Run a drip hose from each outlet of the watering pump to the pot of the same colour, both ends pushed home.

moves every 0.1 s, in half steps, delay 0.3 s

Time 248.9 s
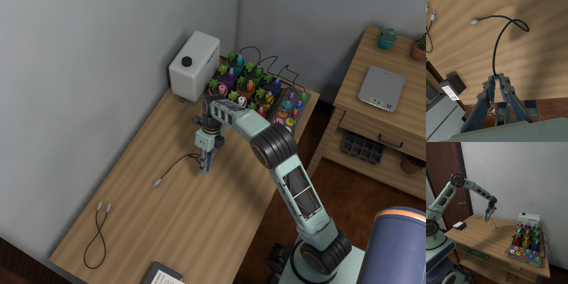C560 R496829416487593466553535577012e540716375

R547454541513448534500
R548456543512448535500
R549462544511448534500
R554468548510448537500
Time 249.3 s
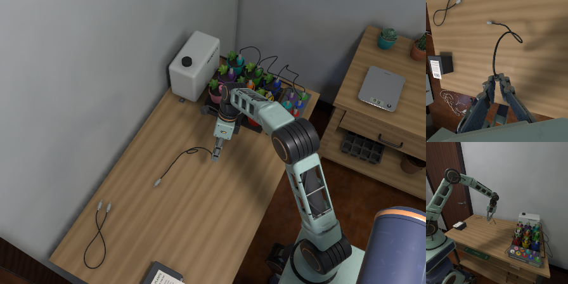C560 R506819424478593471510531594012e552710374

R563480551507452539500
R572498553507458539500
R578536551507476532500
R583572548506498523500
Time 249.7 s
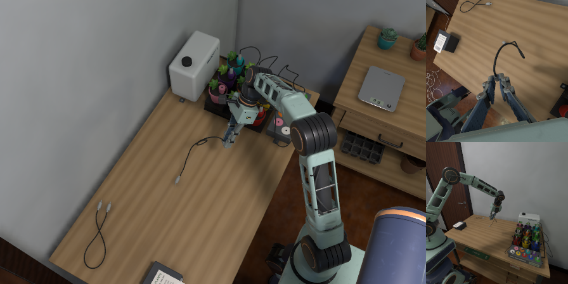C560 R517810434466589469467520592012e563710380

R586584549503524515500
R584576550503546508500e545520520
R577552550504558502500
R571534551503564498500
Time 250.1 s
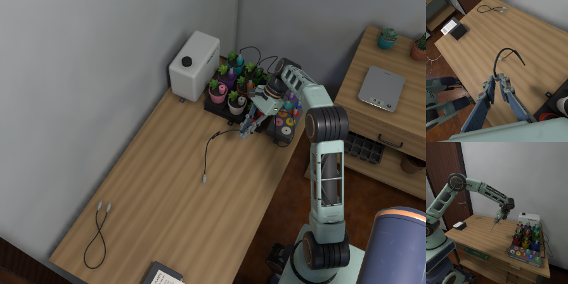C560 R533817445451580465447505585012e575719392

R567516554502564499500
R562508553500564500500
R556504551500564500500
R553502551502564499500
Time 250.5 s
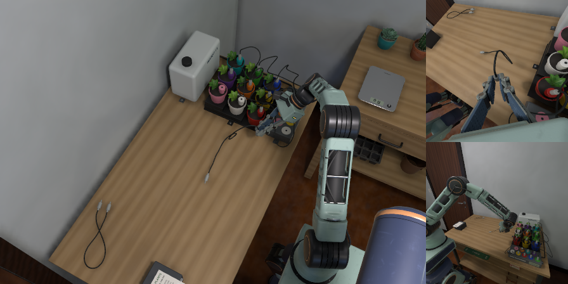C560 R550829456439578489484502599012e584721394

R555506553501566497500
R549512551500566500500
R540528553500564500500
R535544551502562499500
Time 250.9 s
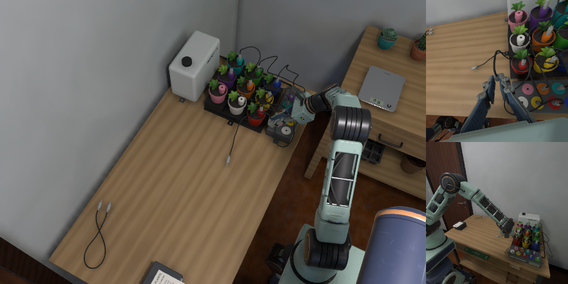C560 R563830467441578519532502595012e589718390

R522562540504550499500
R513572527506536498500e512532528
R506568513506518498500
R502554503506506498500
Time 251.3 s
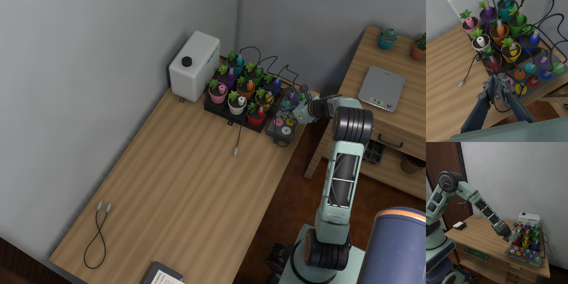C560 R573836478456578544572502569012e589717390

R502530499
R502508499502500499500
hold
R498500501
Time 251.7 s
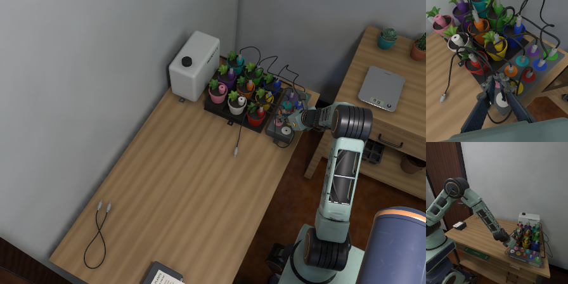C560 R575850482465577554583499556012e592724395

hold
R498504501
R496508501501500497500
R496510501
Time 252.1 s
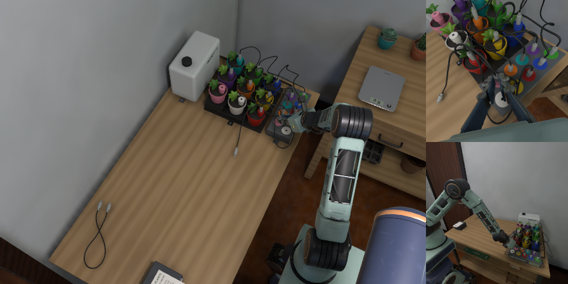C560 R575851482465576554583498556012e592724396

R498510501
R501512502
R502516499
R501522497497500499500
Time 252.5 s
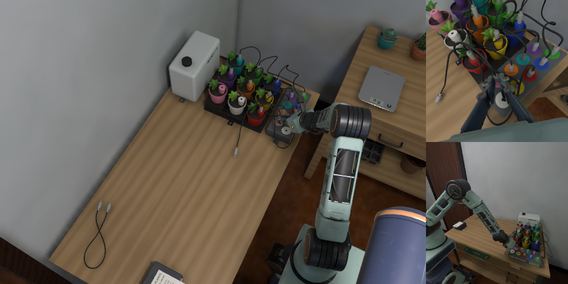C560 R574852482466577555583497556012e592725397

R501530494496500498500
R501542494492500496500
R502550492489502495500
R502554492
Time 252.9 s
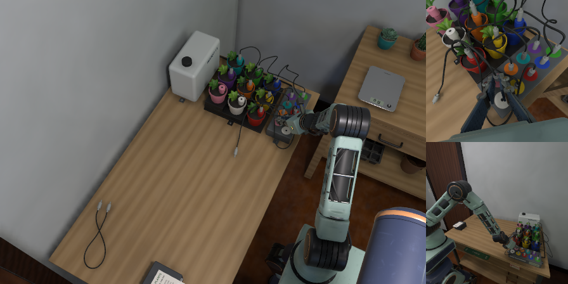C560 R575854482466576555583497556012e592727398

R503548491
R503546491489500495500
R503542491
R501520494495500496500
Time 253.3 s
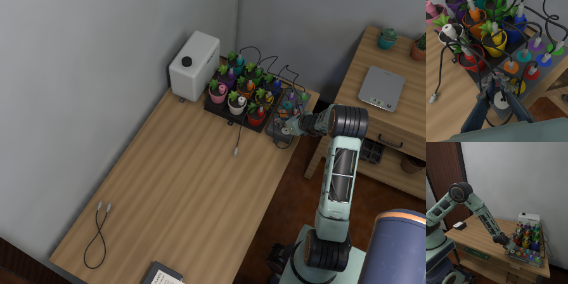C560 R575857482466577555583497555012e591729400

R499498498500500500500
R499492498
R499492498500500500500
R500492500503500501500
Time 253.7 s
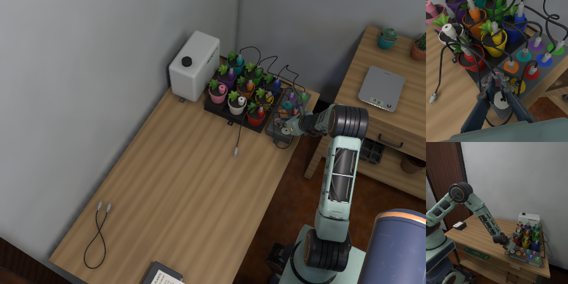C560 R575857482466577555583497556012e592729399

hold
hold
R500496500501500502512
R500500500e508502502
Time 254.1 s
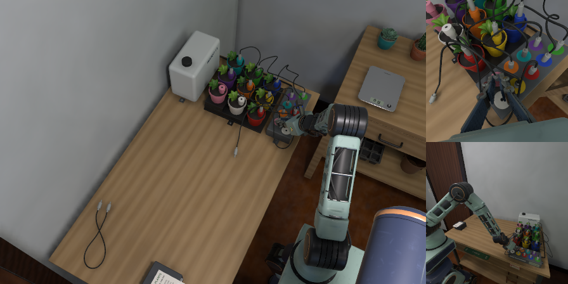C560 R575857482466577555583497556012e591728399

Re507502500
R502502496
R507480486497500499500
R513454477493502500500
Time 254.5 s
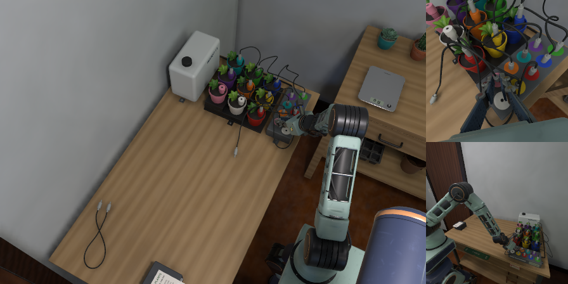C560 R574857482466576555583497555020e592728399

R515428476487506502500
R513414477479508502500e460438447
R505410482474512501500e434446453
R493412490469514501500e425462464
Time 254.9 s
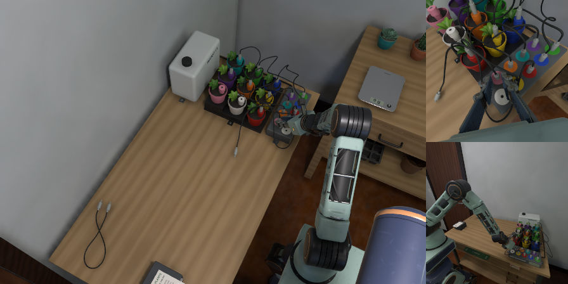C560 R576852480466577554583499555024e592724396

R488418496467514501500
R468428492461518500500
R442440486453524498500
R418468478451526495500
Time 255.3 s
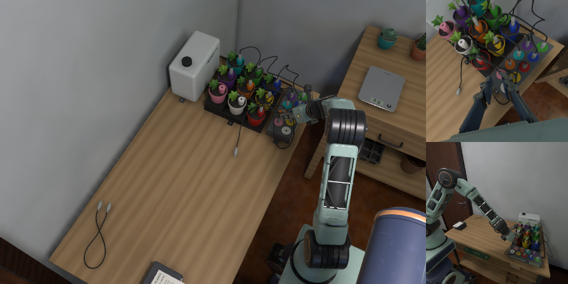C560 R577835476468584544587508549024e581713385

R403498474452526493500
R396522471454526492500
R397538473457526490500
R402556476459526489500
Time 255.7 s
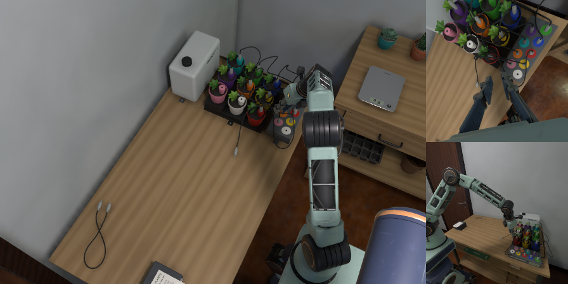C560 R569821473473594521593520531024e566713385

R412570480458524487500
R428584486459524486500
R439596488462524487500
R452592489469520490500
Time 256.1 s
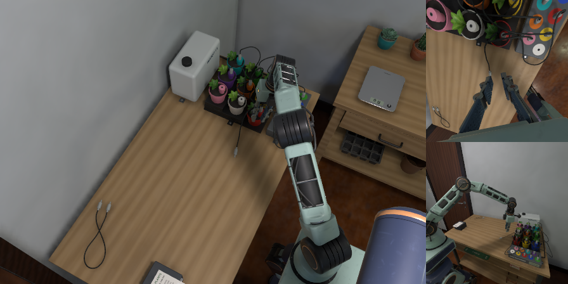C560 R544828467482598489598518502024e552727393

R464580490476516490500
R479564490484510494500
R489548491491506497500
R497526495
